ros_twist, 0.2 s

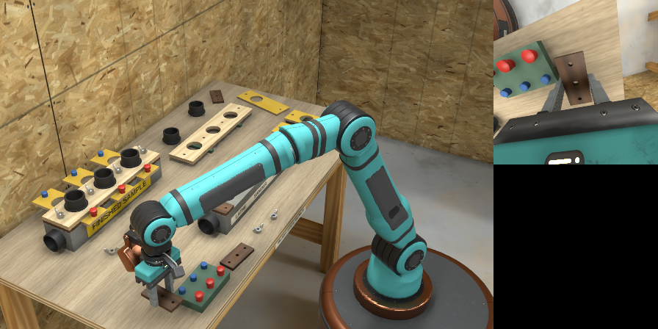R 519 677 64, -1 0 -100, 18 98 0, 45. Base. Camera -120 1549 1157, 35 -75 -56, -91 -42 -1

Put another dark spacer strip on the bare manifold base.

twist: {linear: {x: 0.009, y: -0.180, z: 0.158}, angular: {x: 0.01, y: 0.00, z: 0.05}}
gripper: {position: 0.036}
cmd_vel: {linear: {x: 0.000, y: 0.000}, angular: {z: 0.00}}
